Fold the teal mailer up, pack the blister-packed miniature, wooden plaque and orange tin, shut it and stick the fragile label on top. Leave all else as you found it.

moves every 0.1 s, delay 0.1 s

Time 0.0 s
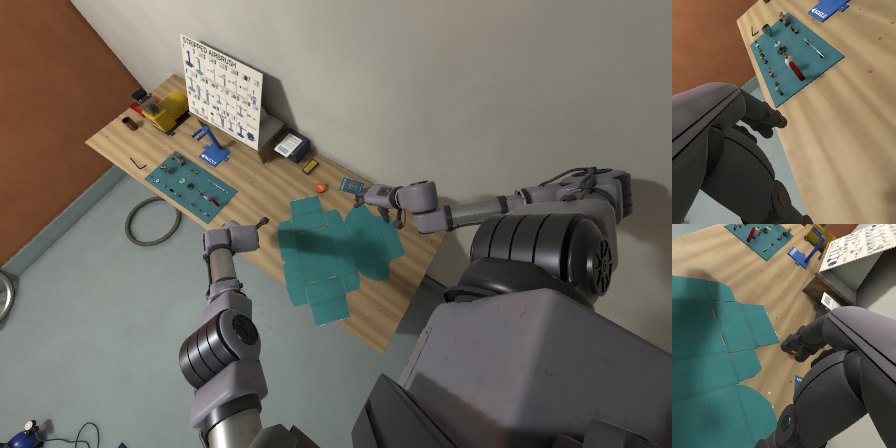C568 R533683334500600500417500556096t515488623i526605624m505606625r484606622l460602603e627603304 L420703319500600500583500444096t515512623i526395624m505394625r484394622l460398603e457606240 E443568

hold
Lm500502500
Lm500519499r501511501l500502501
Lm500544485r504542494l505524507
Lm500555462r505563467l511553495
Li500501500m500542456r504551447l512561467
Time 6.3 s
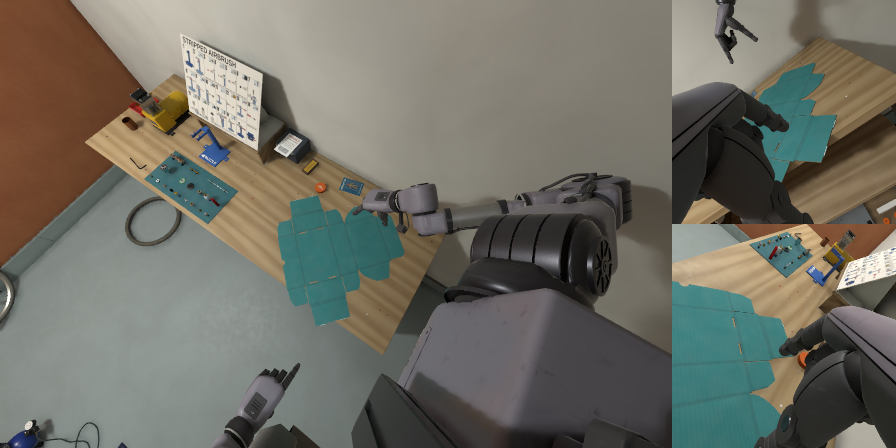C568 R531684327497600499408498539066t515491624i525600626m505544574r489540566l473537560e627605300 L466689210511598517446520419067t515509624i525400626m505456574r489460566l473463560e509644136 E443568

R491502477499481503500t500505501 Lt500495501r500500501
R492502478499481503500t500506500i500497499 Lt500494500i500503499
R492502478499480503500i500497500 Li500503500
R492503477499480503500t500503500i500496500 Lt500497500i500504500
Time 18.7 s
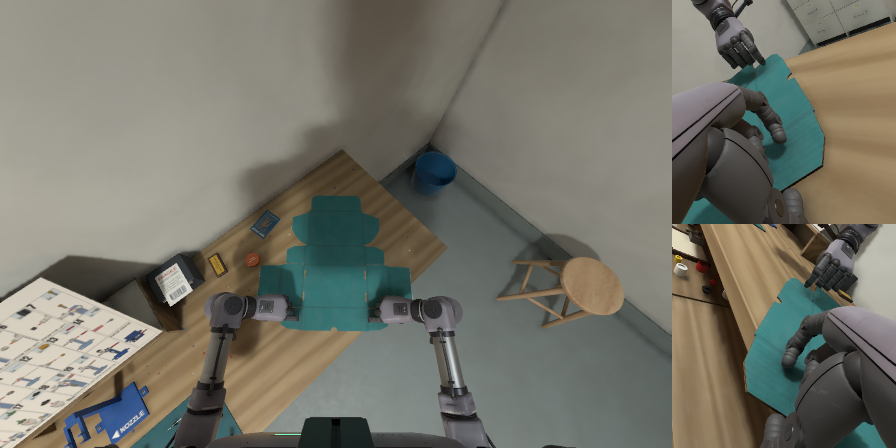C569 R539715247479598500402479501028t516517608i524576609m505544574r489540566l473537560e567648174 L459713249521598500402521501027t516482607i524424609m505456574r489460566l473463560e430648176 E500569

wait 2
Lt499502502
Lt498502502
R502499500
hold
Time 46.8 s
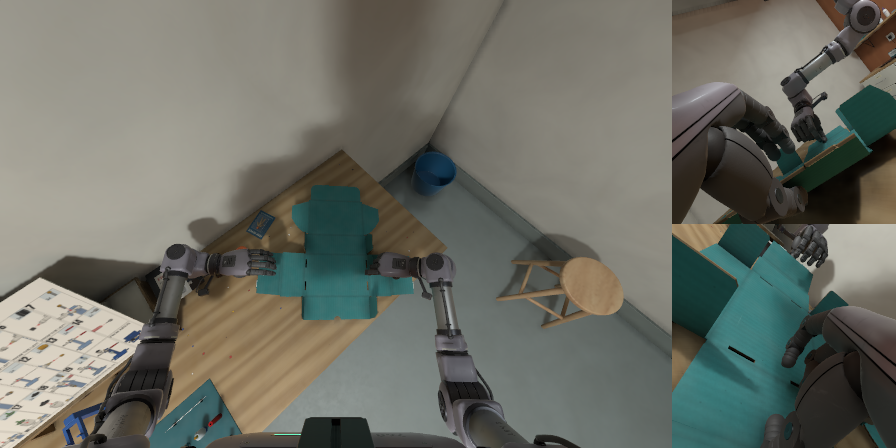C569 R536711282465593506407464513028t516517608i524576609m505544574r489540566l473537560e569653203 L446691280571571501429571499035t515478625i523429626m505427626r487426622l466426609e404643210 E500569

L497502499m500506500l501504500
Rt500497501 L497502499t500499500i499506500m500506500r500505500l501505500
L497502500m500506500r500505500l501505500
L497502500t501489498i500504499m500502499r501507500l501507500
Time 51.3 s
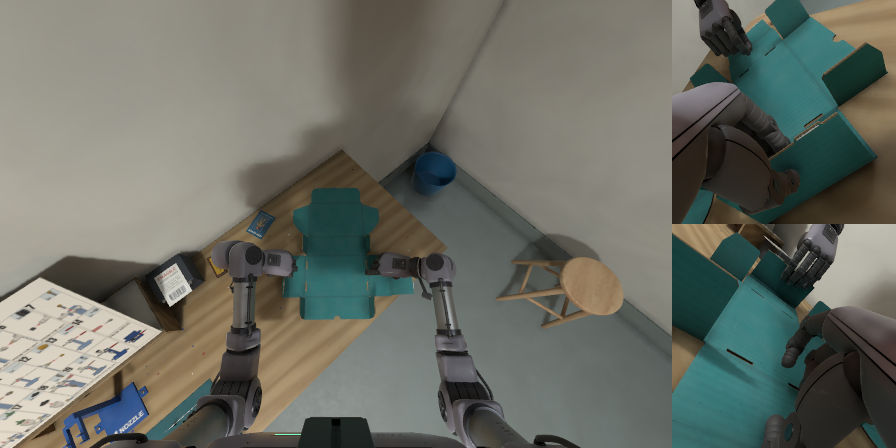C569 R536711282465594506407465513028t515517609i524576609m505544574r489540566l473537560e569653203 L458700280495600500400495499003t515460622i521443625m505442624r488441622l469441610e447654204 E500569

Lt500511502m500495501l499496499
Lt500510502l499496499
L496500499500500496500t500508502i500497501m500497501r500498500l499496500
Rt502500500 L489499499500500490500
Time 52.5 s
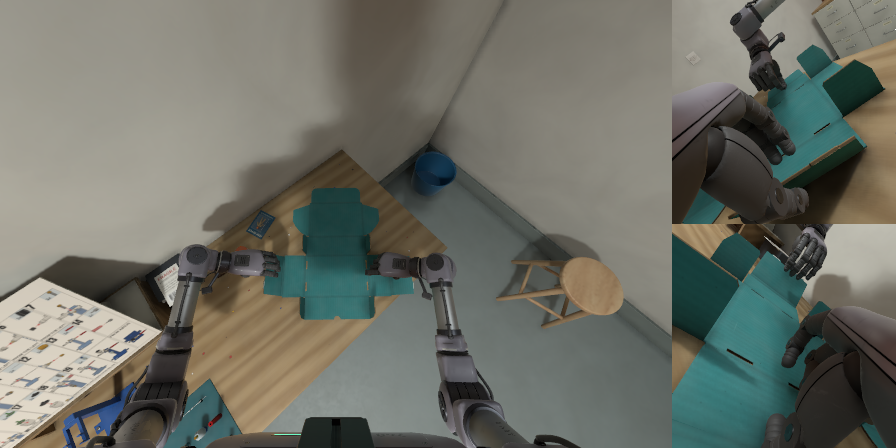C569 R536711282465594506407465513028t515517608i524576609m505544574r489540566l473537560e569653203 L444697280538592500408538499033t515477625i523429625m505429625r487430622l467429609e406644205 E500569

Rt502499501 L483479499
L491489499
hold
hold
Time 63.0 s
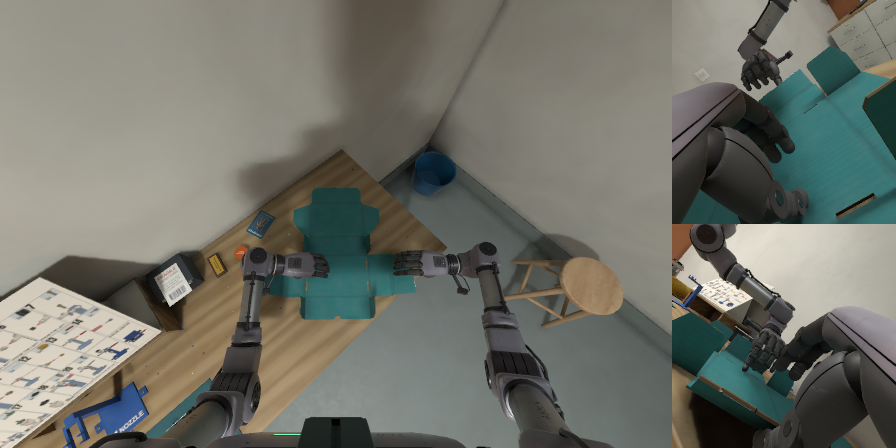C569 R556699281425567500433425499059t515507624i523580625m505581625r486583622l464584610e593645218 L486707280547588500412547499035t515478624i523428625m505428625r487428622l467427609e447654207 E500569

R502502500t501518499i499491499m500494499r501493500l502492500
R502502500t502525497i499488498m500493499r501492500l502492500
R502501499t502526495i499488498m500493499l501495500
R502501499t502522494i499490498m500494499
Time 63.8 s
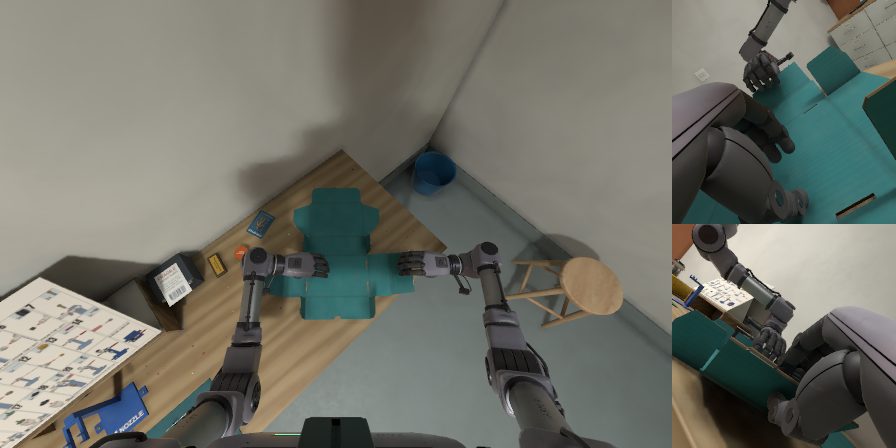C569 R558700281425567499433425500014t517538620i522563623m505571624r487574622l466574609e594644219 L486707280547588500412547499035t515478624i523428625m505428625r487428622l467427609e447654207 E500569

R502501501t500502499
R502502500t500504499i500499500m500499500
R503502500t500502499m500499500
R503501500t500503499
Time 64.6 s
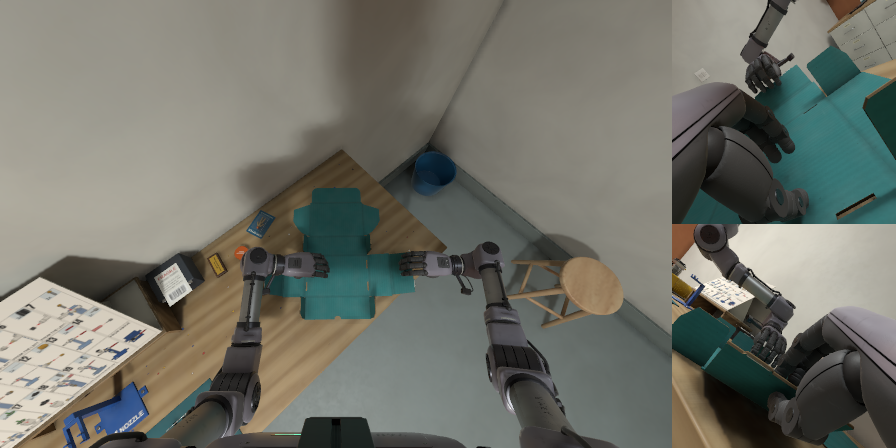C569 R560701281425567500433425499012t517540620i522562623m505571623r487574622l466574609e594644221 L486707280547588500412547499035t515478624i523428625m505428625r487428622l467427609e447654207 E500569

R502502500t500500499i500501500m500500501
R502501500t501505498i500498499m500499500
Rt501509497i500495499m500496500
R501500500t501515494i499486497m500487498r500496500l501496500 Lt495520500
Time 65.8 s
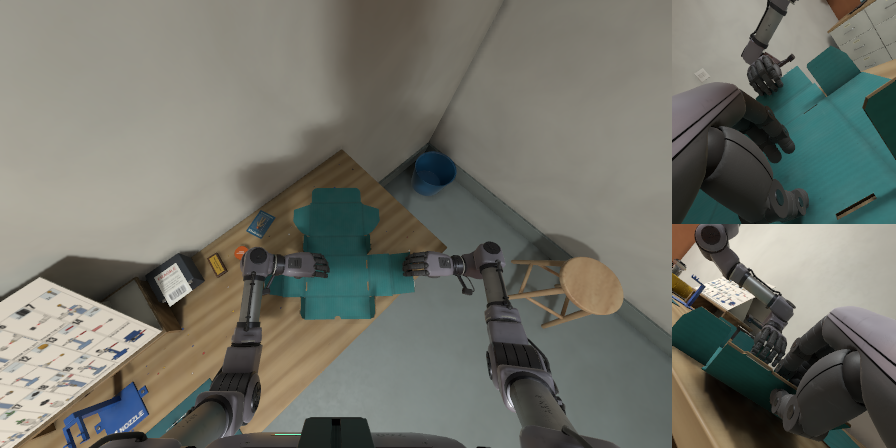C569 R561702281425566500434425499000t516544620i521556624m505557623r488557622l470556609e594643222 L486707280547588500412547499035t515478624i523428625m505428625r487428622l467427609e447654207 E500569

Rt503522489i499483494m500493498l501497500
Rt503523488i499483493r500497499l500497499
Rt504524487i499482492m500492497l500497499
hold
R499500500500500497500
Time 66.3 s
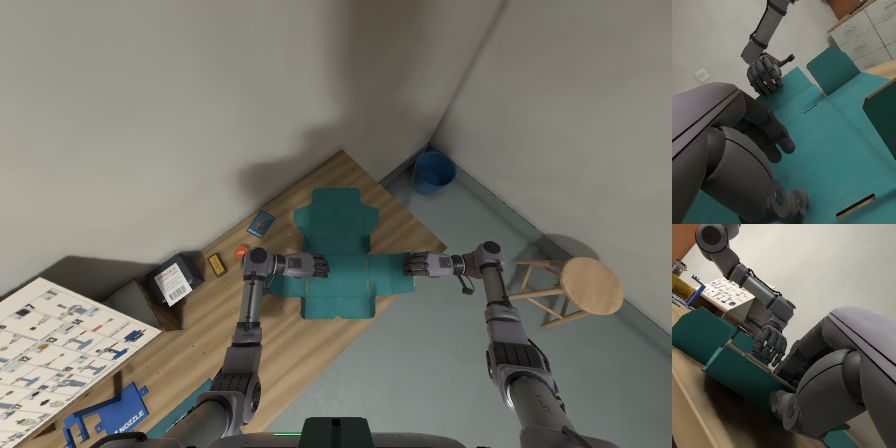C569 R561702281425566499434425499000t516543620i521555625m505556624r488556622l470554609e594643222 L486707280547588500412547499035t515478624i523428625m505428626r487428622l467427609e447654207 E500569

R495498500500500490500
R492496500500500485500t504526487i499482492m500492497l499499500
R490494500500500483500
R489495500500501483500
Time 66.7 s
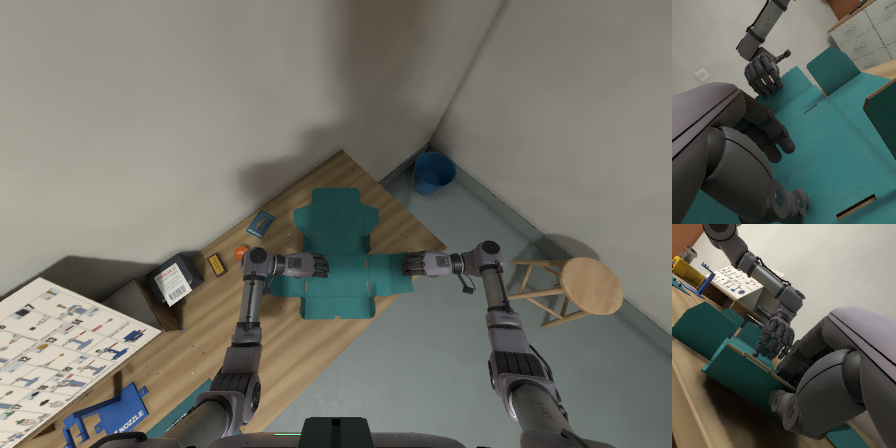C569 R559700281439579499421439498000t516543621i521555625m505556625r488556622l470555610e595645214 L486707280547588500412547499036t515478624i523428625m505428626r487428622l467427609e447654207 E500569

R487495500500501483500t504526486m500492496r500498500l499498499
R487496499500501483500
R485497499500500483500l499498499
R484498499500500483500r500497499l499499500 Lt496519500
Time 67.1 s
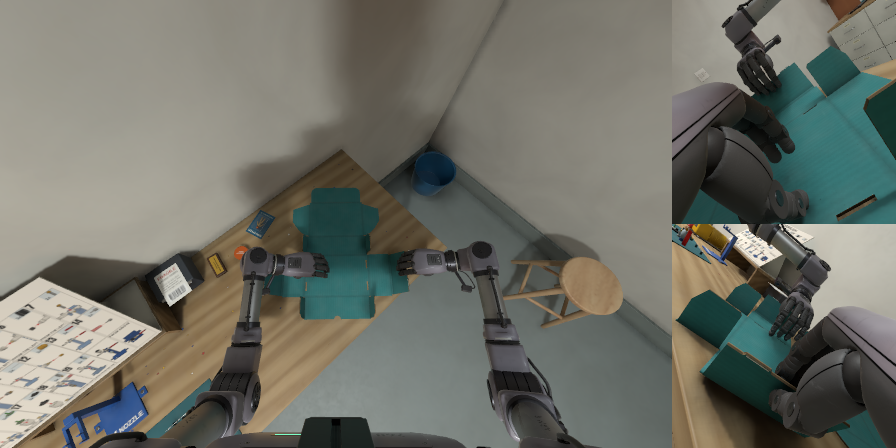C569 R555699281461592500408461499000t516543621i521555625m505556625r488556622l470555609e590647207 L486707280547589500411547499036t515479624i523428625m505428626r487428622l467427609e447654207 E500569

R484498500500500483500t505526485l499499500
R483499500500501483500l499499500
R482500500500501483500i498482491l499497499 Lt496518500
R481501499500501483500l499497499
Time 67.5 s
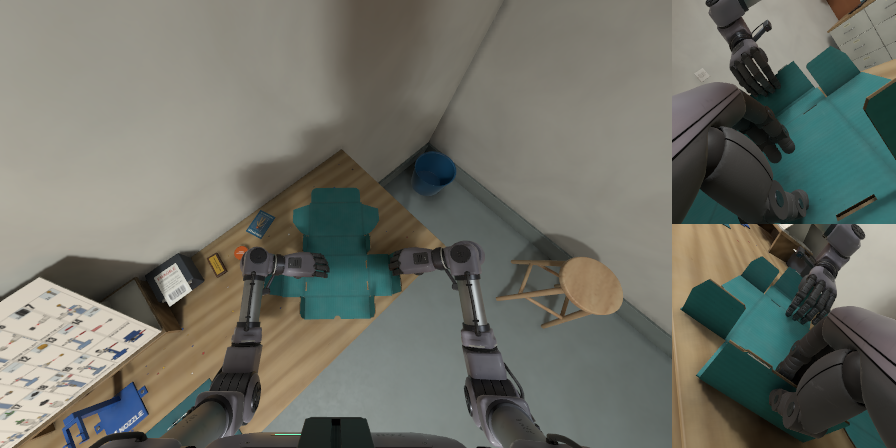C569 R551698281482598500402482499000t517544621i521555625m505556625r488556622l470557610e575652205 L486707281547589500411547499036t515479624i523428625m505428626r487428622l467427609e447654207 E500569

R481502500500500483500l499496499
R483502500500500485500t504525487l499496499
Rm500492496l499496499
R496501499499501497500t503515493i499489496m500495498r500498500l500497499 Lt496517501
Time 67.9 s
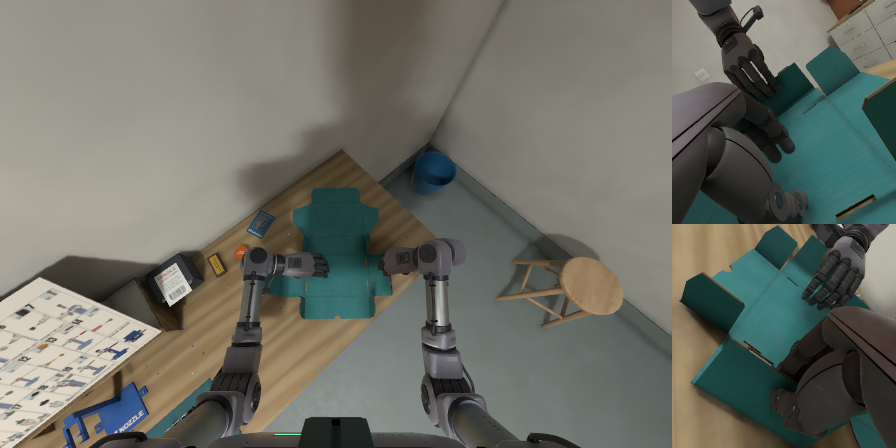C569 R545698281504600501400504499000t517544621i521555625m505556625r488556622l469559610e556654206 L486707281546589500411546499036t514479623i523428625m505428625r487428622l467427609e447654207 E500569

Rt501503499i500498500m500499500r500499500l500499500 Lt497517501
Rt500499500i500501500m500501500r500501500l500501500 Lt497516501
Lt497516501
Rt500500499i500501499m500501499r500501499l500501500 Lt497515501
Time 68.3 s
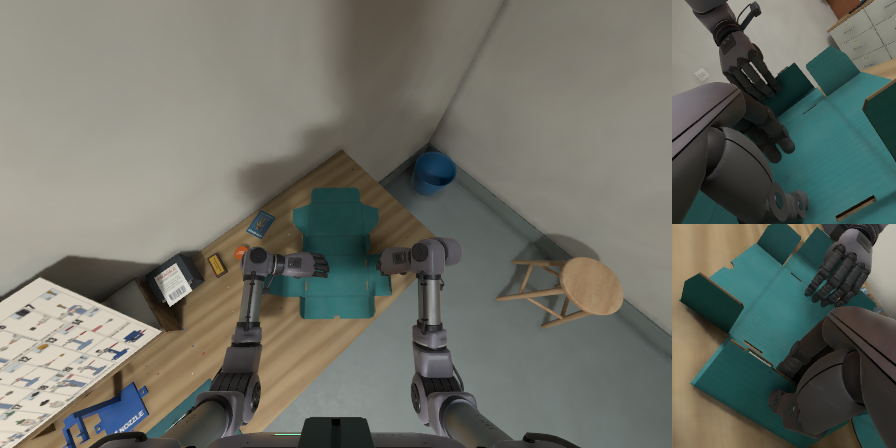C569 R545698281506600500400506499000t516541621i521556625m505557625r488557623l469560610e555654206 L486707281546589500411546499036t514479624i523428625m505428626r487428622l467427609e447654207 E500569

Ri500501500m500501500r500502500l500501500 L499505498500500499500
Rt500497500i500504500m500504500r500504500l499504500 Lt498515502
Rt500491502i501506500m500507500r499508500l499506499
Rt499488503i501506500m500506500r499506499 Lt498514502
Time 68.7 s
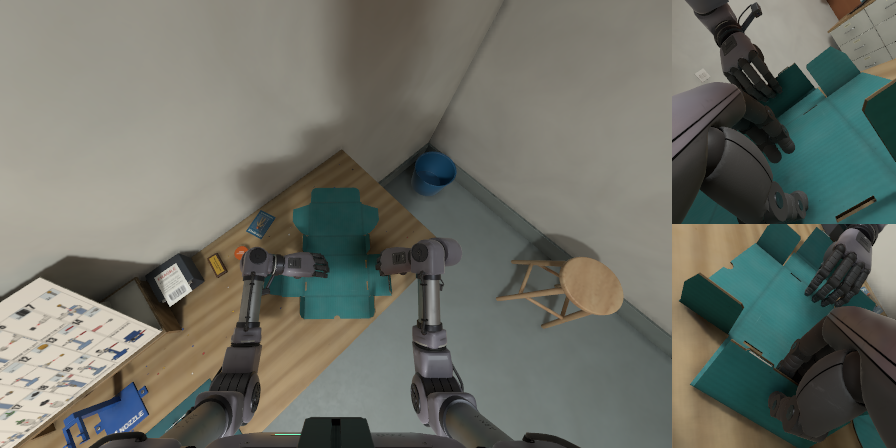C569 R545698281505600500400505499005t516539621i521559625m505559625r488560622l469562610e555654206 L486707281547588501412547499036t514479624i523428625m505428626r487428622l467427609e446654207 E500569

Rt499488503 Lt498514501
R503501500500500503500t499490502i500504500m500503500r500502500l500502500
R510500500500500509500t499493501
R516500500500500515500t500495501i500503501m500503501r500502500l500502500 Lt498515500
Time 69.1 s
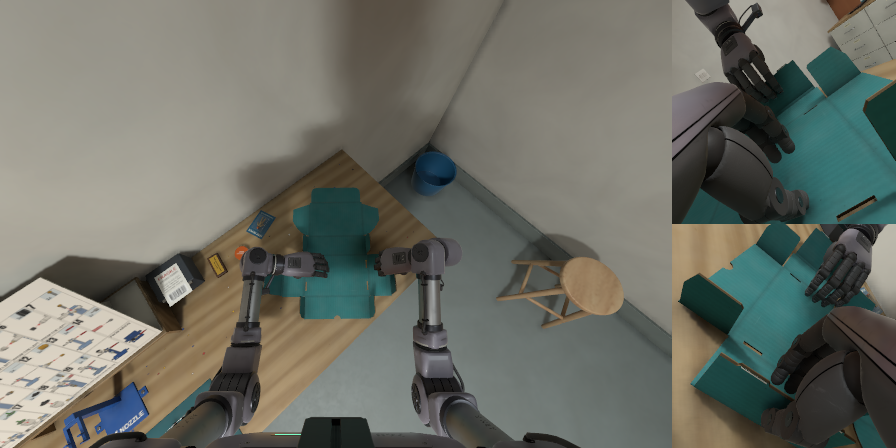C569 R546699281500600500400500499028t515522625i522565625m505565625r488566622l468566609e562654206 L486707281547588501412547499035t515478625i523428625m505428625r487428622l467427609e446654207 E500569

R518499499500500517500
R519499499500500518500t500499500i500503500m500503500r500503500l499503500 L500502498
R520500499500500517500t500503500 L500491498
R521500500500500516500t500503499i500503500m500502500r500503500l499503500 L499477498t499513500
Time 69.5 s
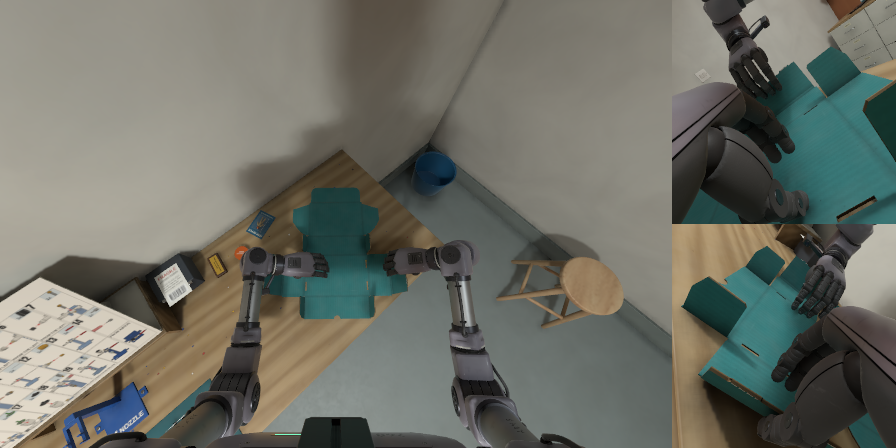C569 R552698281478598499402478499033t515520625i522568625m505568625r487568622l467569609e584650205 L486706280547588501412547499040t514483625i523428625m505428626r487428622l467427609e447654206 E500569

R522496501500500515500i500503500m500503500r500503500 L498464499t501499500
R523489501500500512500t500500499i500503500m500503500r500503500l499503500 L500464500t502490500
R523480500m500503500 L500479500t502488500
R518479500500500502500t500499500 L500494499
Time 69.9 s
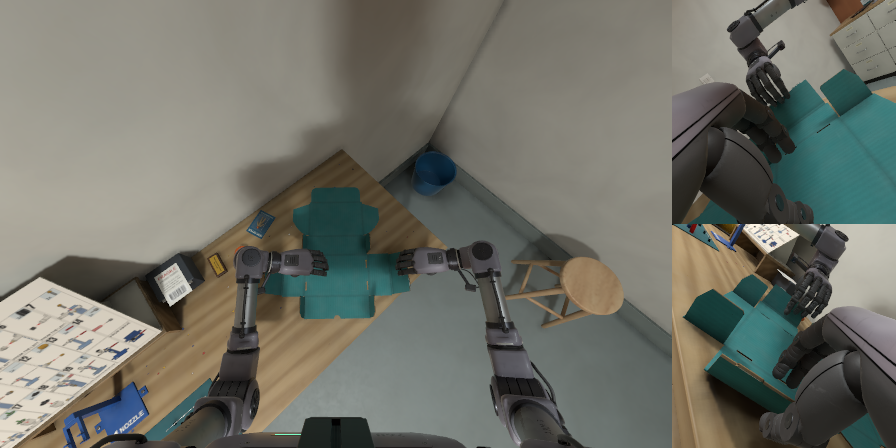C569 R562693281460592499408460499035t515522624i523571625m505572625r487572622l467572609e599643207 L486692280547588501412547499041t514483625i523428625m505428625r487428622l467427609e446654203 E500569

R509488500i500501500
R502496500 Lt500498499
hold
hold
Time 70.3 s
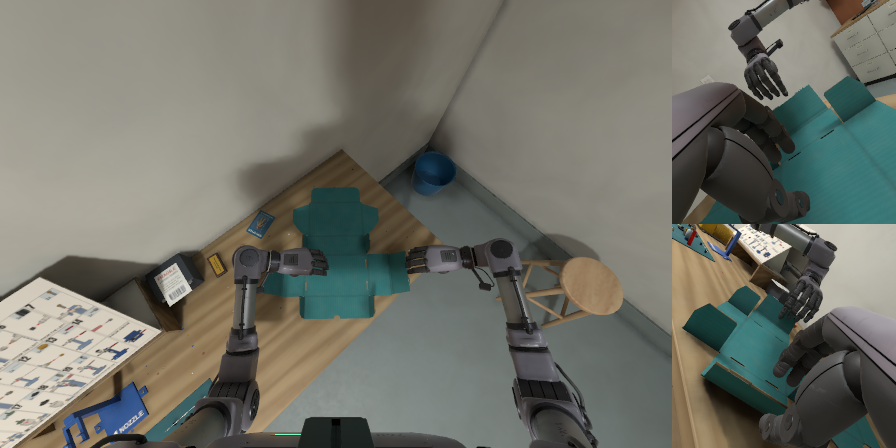C569 R565690281459591499409459499036t515521624i523572625m505572625r487572622l467573609e603641206 L485692280547588500412547499036t515479624i523428625m505428625r487428622l467427609e446654203 E500569

hold
R500501500
L500500502
hold
hold
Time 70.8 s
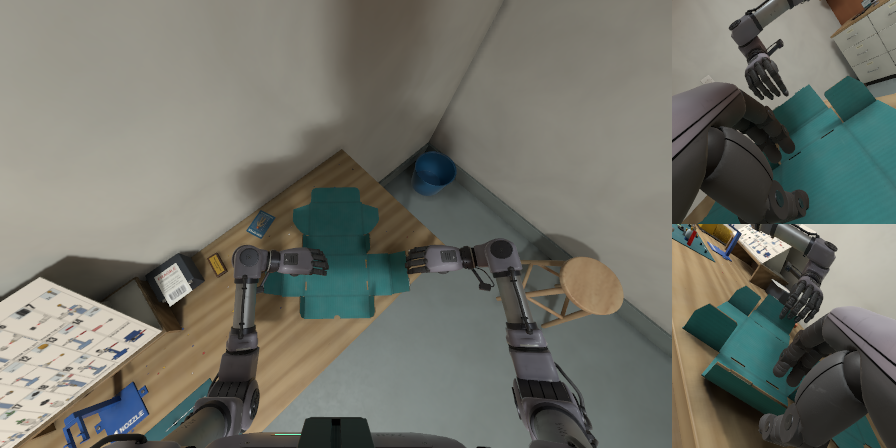C569 R565690281459591499409459499036t515521624i523572625m505572625r487572622l467573609e603641206 L486692280547588500412547499036t515479624i523428625m505428626r487428622l467427609e446654204 E500569

hold
R485494518499500499500t500499500i500501500m500501500r500502500l500501500 L493497488507498503500t500501500i500498500m500498500r500498500l500498500
R471490537496500497500t500498500i500502500m500502500l500502500 L485494476515496505500t500502500
R462491548493499495500r500502500 L481494469518496506500r500498500
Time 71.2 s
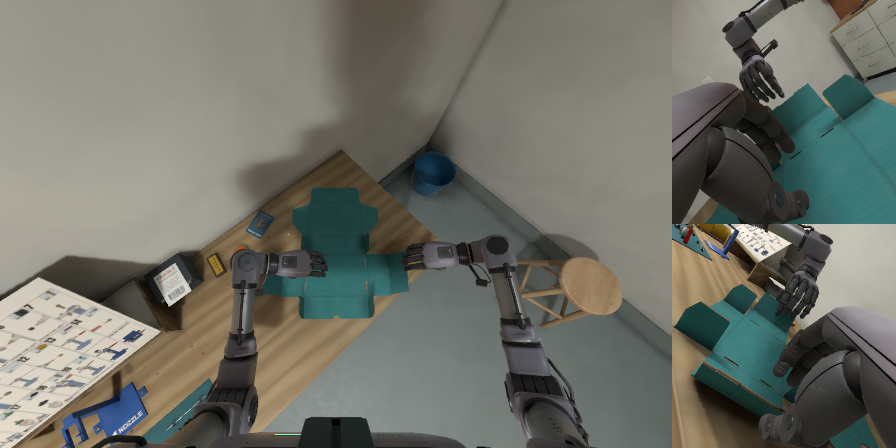C569 R559688288461592497408461500037t515521624i523573625m505573625r487574622l466574609e595644214 L482691276544589511410544501038t515480624i523427625m505427626r487426622l466426609e444654195 E500569

R463496549490499492500 L485495471518496506500
R463502549487499491500l500501500 L488496472518496506500
R460507545485498491500 L489498472518497505500
R456509541484498491500 L490501472518497505500
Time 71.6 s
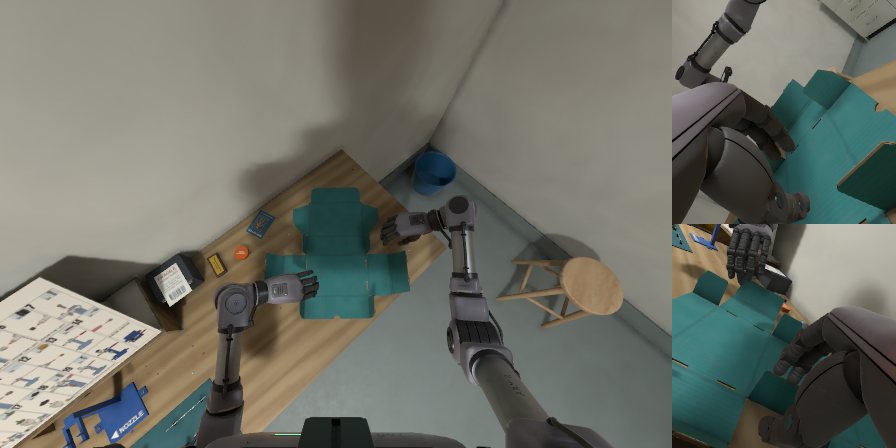C569 R543689308471593479404472504040t515520624i523574625m505574625r487574622l466575609e570644242 L476689264534586537406535507040t515481624i523426625m505426626r487426622l466425609e441648172 E500569

R457508536487498491500 L492503473518498505500
R472504522492499494500 L493506471518498505500
R490501507 L494508471518498505500
L496511470518499505500
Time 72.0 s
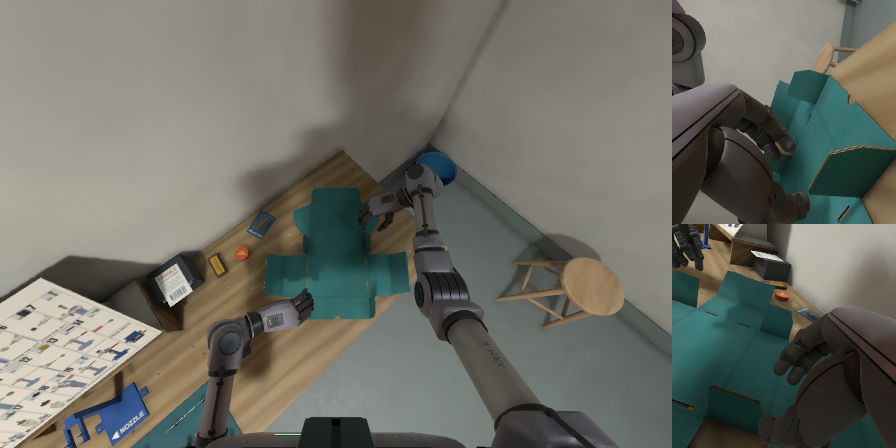C569 R532690317479592465402480506040t515520624i523574625m505574625r487574622l466575609e557634258 L473691253527575560404525512040t515481624i523426625m505426626r487426622l466425609e440638153 E500569

L496513471518500504500
L495515470519500504500
L495516470518500504500
L497511481511500503500
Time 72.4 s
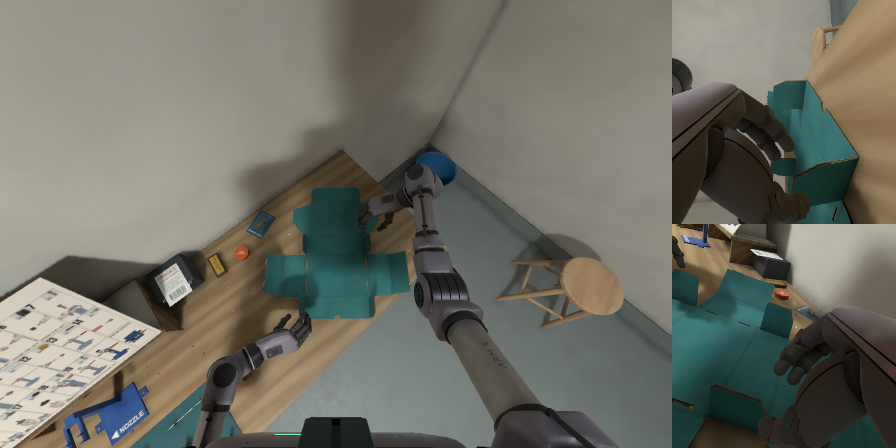C569 R532691317479592466402480506040t515520624i523574625m505574625r487574622l466575609e557635258 L471697240521557579402514516040t515481624i523426625m505426626r487426622l466425609e434627141 E500569

hold
R500500501
hold
hold
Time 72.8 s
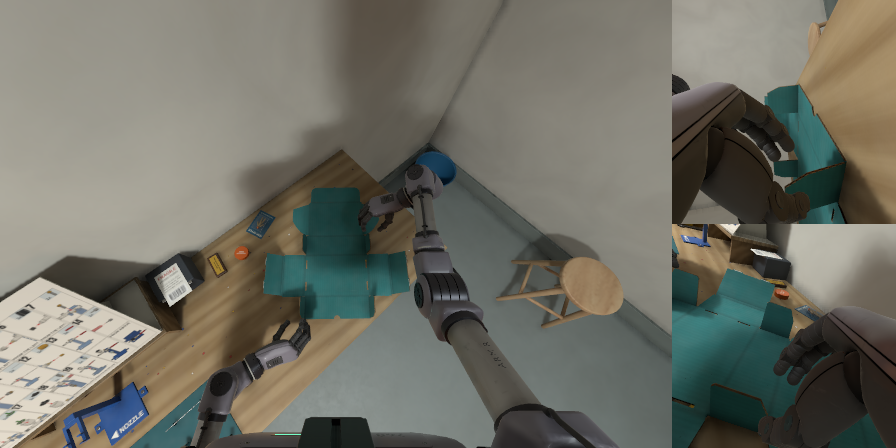C569 R532691317479592466402480506040t515520624i523574625m505574625r487574622l466575609e557635258 L470697240521556580402513517040t515481624i523426625m505426626r487426622l466425609e433626140 E500569

hold
R498508497t500502500i500497500m500497500r500498500l501497500 L502505507m500501500r500502500l500502500
R496516494t501507499m500498500r500495500l501495500 L504510514t500493499i500503499m500502499r500505500l501505500
R496520492t500501500i500499500m500499500r500498500l500499500 L505512518t500499500i500501500m500502500r500502500l500501500
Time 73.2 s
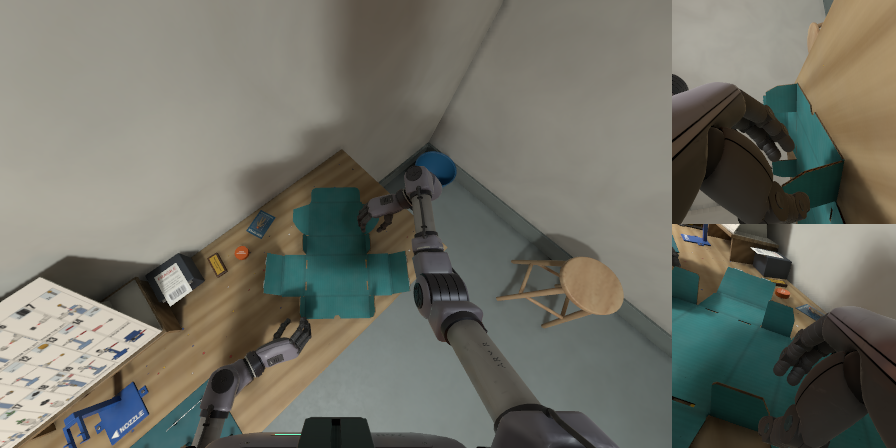C569 R531695315479592466402480506034t515523624i523572625m505572625r487571622l467572609e557635257 L472700244521556580402513517036t515478624i523427625m505427625r487429622l467428609e435629143 E500569

R496519493t500503500i500498500m500497500r500497500l501497500 L505512517t500496500i500504500m500505500r500504500l501503500
R495520493t500503500i500496500m500495500r500496500l501496500 L505512517t500498501r500504500l501504500
R496519493m500495500 L505511516i500504500m500505500
R498511496t500501500i500498500m500499500 L502507510t500497500i500504500
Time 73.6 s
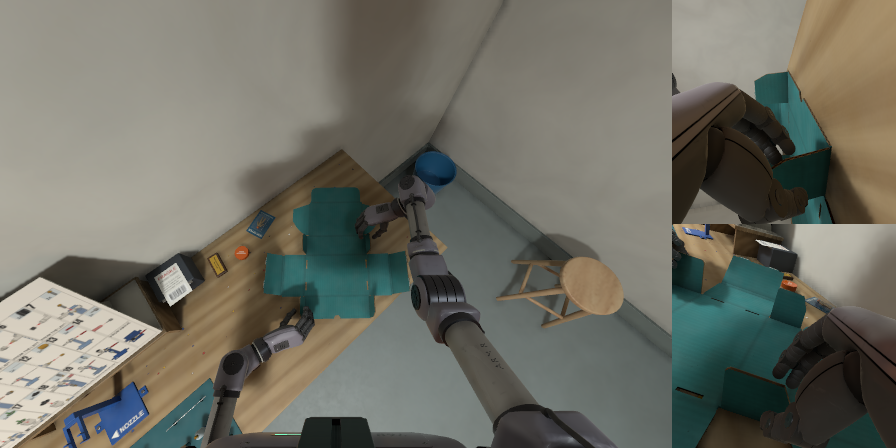C569 R529702313479592466402480506028t515526624i522569625m505568625r487568622l467568609e555636257 L473704250522556580402513517030t515476624i522431625m505432625r487432622l467432609e440635149 E500569

Rt501509498i500496499m500498499 Lt500494499
Rt500499500i500499500m500499500 L500500500t501485496i499507498m500504498
Rt500502500i500497500m500497500r500498500l500498500 Lt500499500i500501500m500502500r500502500l500502500
Rt499500501i500497500m500496500r500495500l501495500 Lt500500501i500503500m500504500r501506500l501505500
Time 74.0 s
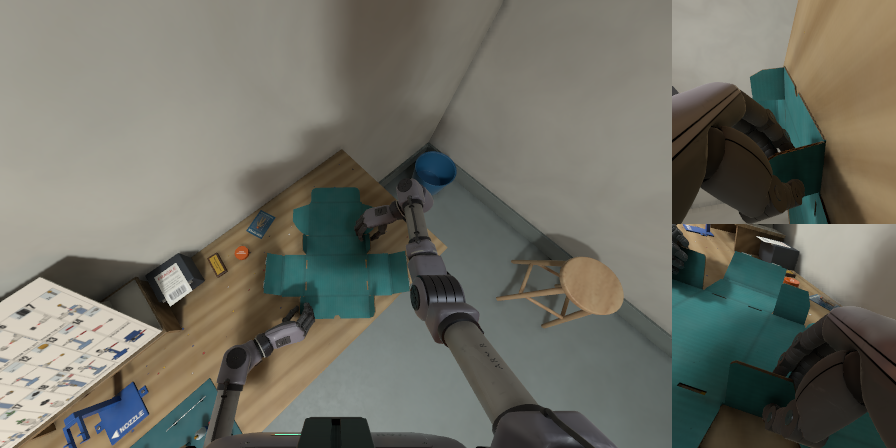C569 R529703312479592466402480506023t515528624i522566625m505566625r488566622l468567609e555636257 L474705251521556580402513517017t515467623i522436624m505436625r488434622l468433609e440636150 E500569

Ri500496500m500495500r500495500 Lt499502502i500501501m500503501l501505500
Rt500503500i500496500m500495500r500495500l501495500 Lt500499501i500503501m500504500r501506500l501505500
Rt500503500i500497500m500496500r500494500l501495500 Lt500497500i500503500m500505500r501506500l501505500
Rt500503500i500496500m500495500r500495500l501495500 Lt500496500i500504500m500505500r501506500l501505500
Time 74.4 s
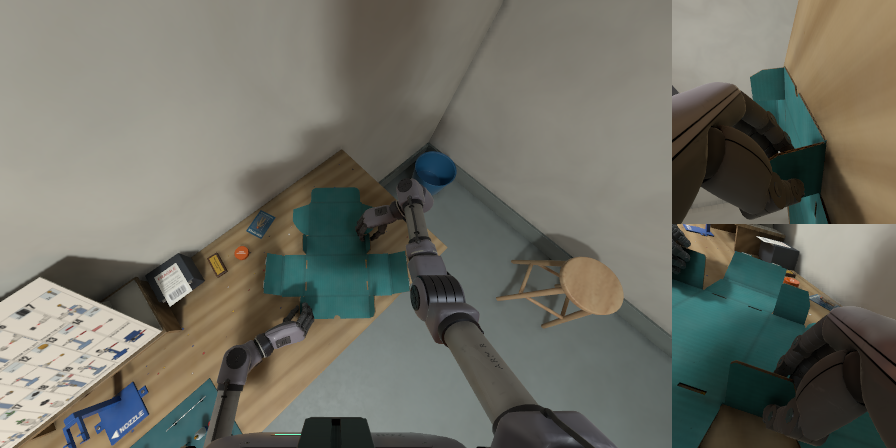C569 R529703312479592466402480506014t515531624i522561625m505560625r488559622l469560609e555636257 L474705251521556580402513517013t515467624i522439625m505441625r488442622l469440609e440636150 E500569

Rt500503500i500496500m500495500r501494500l501495500 Lt500496500i500505500m500505500r501506500l501505500
Rt500503500i500496500m500495500r501494500l501495500 Lt500496500m500505500r501506499l501505500
Rt500504500i500496500m500495500r501494500l501495500 Lt500496500i500505500m500505500l501505500
Rt500504500i500496500m500495500l501496500 Lt500496500i499505500m500505500l501504500
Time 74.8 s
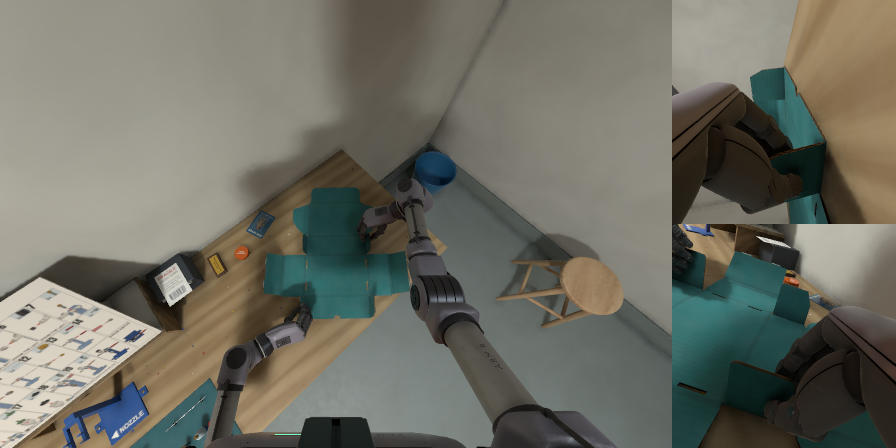C569 R529703312479592466402480506006t515534624i521557625m505555625r489553622l470555609e555636257 L474705251521556580402513517004t515463624i521443625m505446625r489448622l470445610e440636150 E500569

Rt500504500i500496500m500496500 Lt500495500i499505500r500501500
Rt500504500i500496500 Lt501494498i500503499m500502499r500502500l501503500
Rt500502500r500499500l500499500 Lt502481492i499509496m500505497r500503500
Rt501515494i500494497m500495497r500497500l501497500 Lt504469484i499515492m500508495
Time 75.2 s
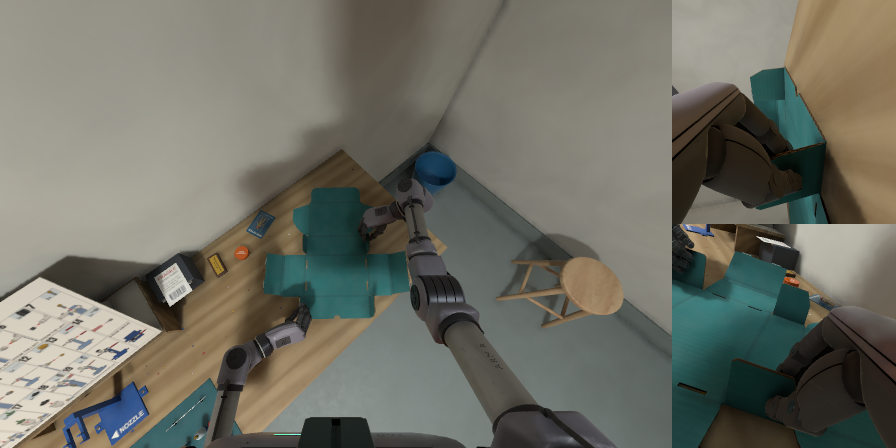C569 R529703312479592466402480506001t515537625i521553625m505552626r489551622l471552609e555636257 L474705251521556580402513517000t515461624i521447625m505448625r489449622l471449610e440636150 E500569

Rt503527487i499488494m500491495 Lt505466482i499517491m500510495r500505498
Rt505534482i499484492m500489494 Li499518491r500506497l500501500
Rt505531484i499484492m500488494 Lm500511494
Ri499483491m500487493r500498499l500499500 Lt504468483l500501500
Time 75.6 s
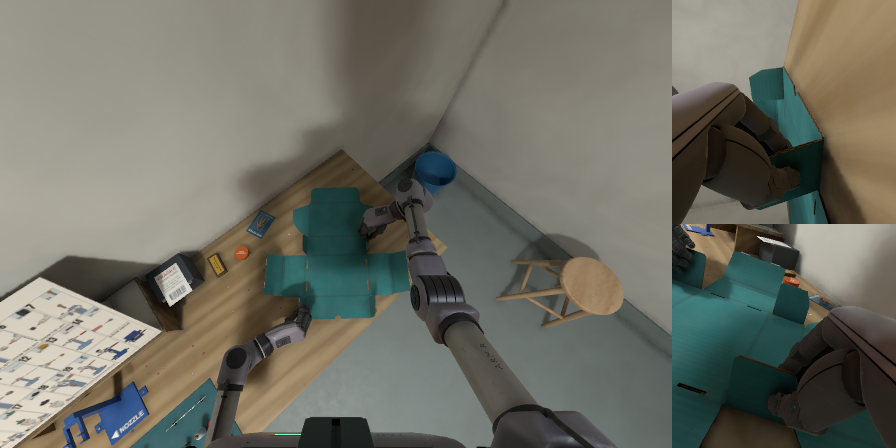C569 R529703312479592466402480506000t515541623i521552625m505553626r489549622l471550609e555636257 L474705251521556580402513517000t515459623i521447625m505448625r489450622l471450610e440636150 E500569

hold
hold
R500497496507500500500i499483492 L500495504491500500500
R500493492514500500500 L500491509481501500500
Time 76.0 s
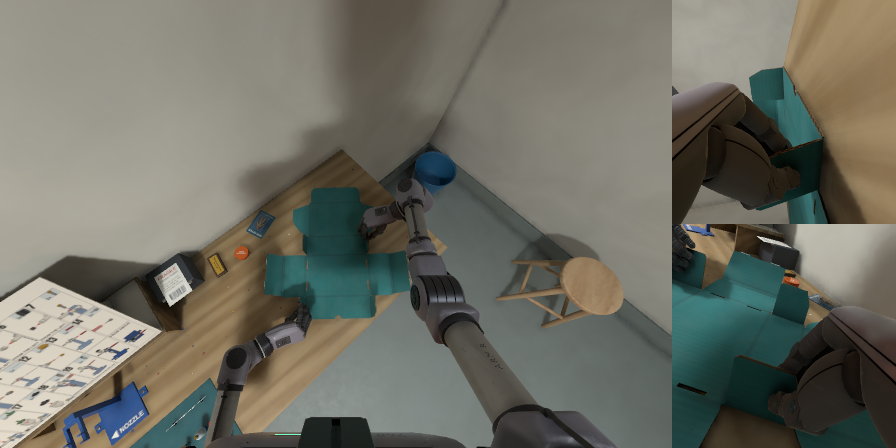C569 R529702312480594473402480505000t515541623i521552624m505552626r489548622l472549609e555638254 L474704252522563575402515516000t515459623i521447625m505449625r489450621l471451610e441636151 E500569

R500492488517500500500 L500490511476500500500
R498493489517500501500 L500491513475499500500
R498494488517500501500 L500492514475499500500
R498495487517500501500 L500494515475500500500
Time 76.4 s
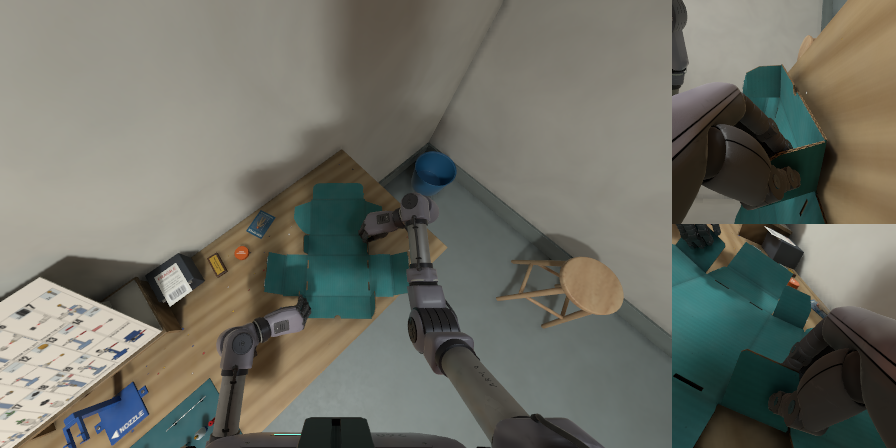C569 R529700309480598494402480500000t515541623i521553625m505552626r489547621l472549609e555648236 L473701255522582552402519511000t515460624i521447625m505449625r489450621l471451610e447642159 E500569

R498496487517500501500 L501495516475500499500
R498497487517499501500 L501495517475499499500
R498498486517499501500 L501496518475499500500
R498499485517500501500 L502498518476500500500
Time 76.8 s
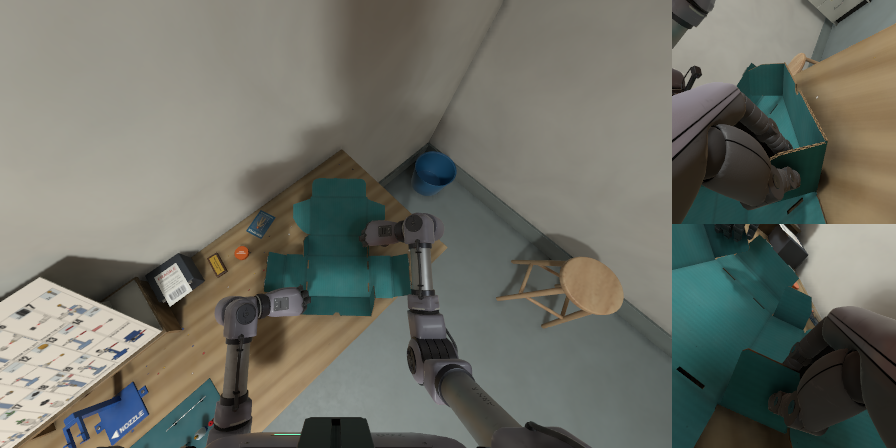C569 R529698304480596519402480495000t515541623i521553625m505552626r489547621l472549609e554652221 L473700260522595520402522504000t515460624i521448625m505449625r489450622l471451610e448650176 E500569

R498499485517500501500 L502500517476500500500
R497500485517499501500 L501501516477500500500
R497501485517499501500 L502503515483501500500
R497502485517499501500 L502504514490502500500
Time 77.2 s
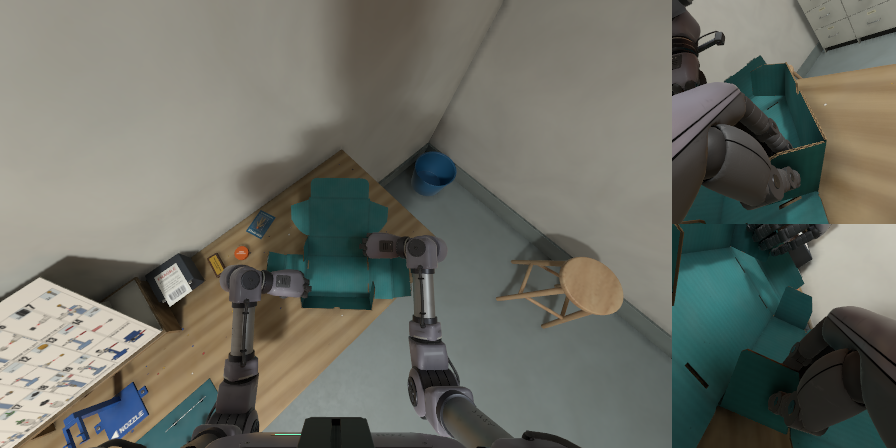C569 R529697299480587545402482490000t515540623i521553625m505552626r489547621l472549609e554654206 L473700266522597489402522499000t515460624i521447625m505448625r489449622l471451610e448654194 E500569

R497503484517500501500 L502505512495502500500
R497504485517500501500 L501506512499502500500i499516492r501507496
R497505485517499501500 L501507511500502499500
R497506485517499501500 L501507511501502499500
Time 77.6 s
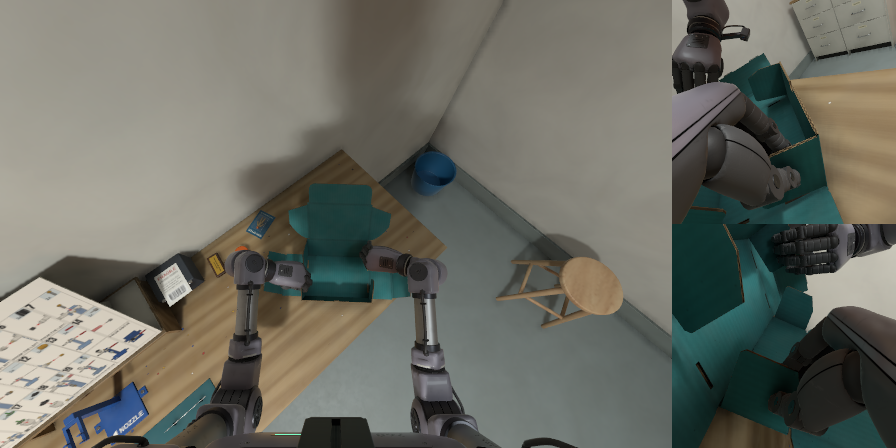C569 R529698295480573565402486486000t515540623i521553625m505552626r489547621l472549609e554653192 L474701270522596484402522501000t515459623i521447625m505448625r489449622l471451610e448654202 E500569

R497508486517499501500 L501506509
R497510486517499501500 L501505507
R497512486517499501500 L501504505
R497513487516499501500 L501502504
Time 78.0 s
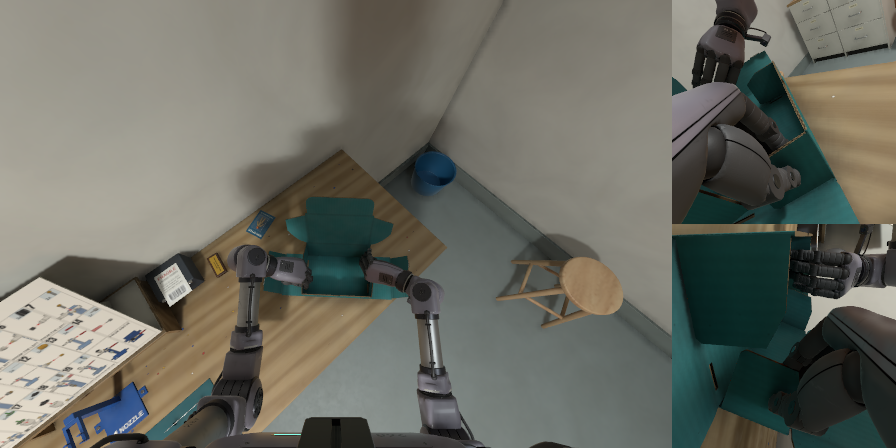C569 R528699290479553582402489482000t514540623i521553625m505552626r489547621l472549609e557651181 L474703272521596484402522502000t516459623i521447625m505448626r489449622l471451610e448654205 E500569

R498512490511499501500 Lt504469484r501508496
R498509494507499501500 L500501503501500499500
R498509496508499500500t507530485i498481491m500487492
R498509497510499500500
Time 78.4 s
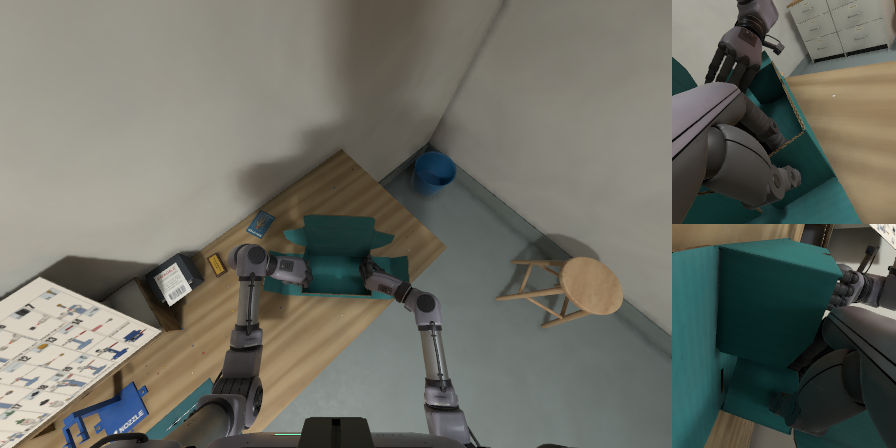C569 R528700289479542588402491481000t514540623i521553625m505552626r489547621l472549609e560650177 L474703272522596484403523503000t516459623i521447625m505448626r489449622l471451610e448654205 E500569

R498508498507499500500
hold
Rt505531483i499483491m500489494 L501501501
hold
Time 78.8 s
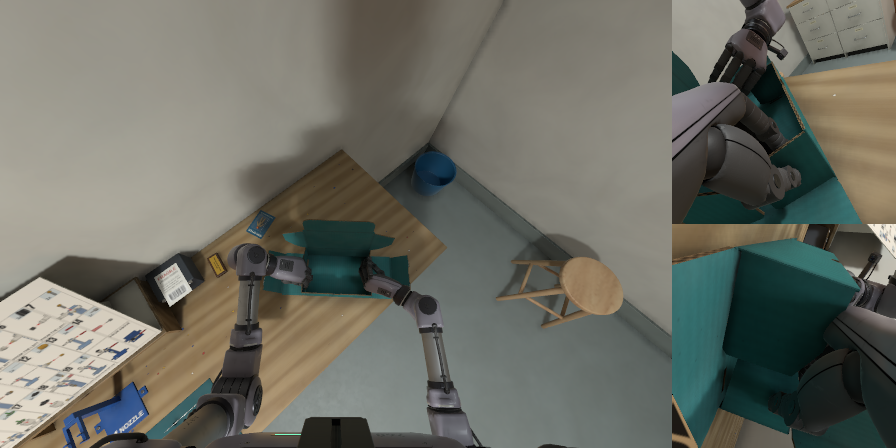C569 R528701288479537591402492481000t515540623i521553625m505552626r489547621l472549609e561650176 L474703272522596484403523503000t516459623i521447625m505448626r489449622l471451610e448654205 E500569

Lt502476489i499512495m500509495r501507497
Lt500492497i500504498m500503498r500502499
Lt500501500i500499500m500499500r500499500
Ll500499500
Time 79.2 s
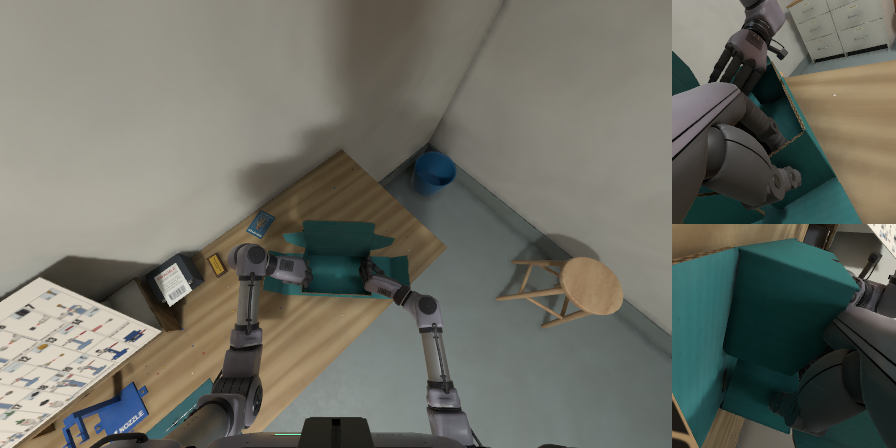C569 R528701288479537591402492481000t514541623i521554625m505552626r489547621l472549609e561650177 L474703273522596484403523503000t516461624i521446625m505447626r489448622l471451610e448654205 E500569

Li500499500m500499500r500499500l500498500
Lt500500499i500499500
Lt500502500i500497500m500497500r500497499l499496500
Lt499505500i500495500m500493499r500496498l499495500
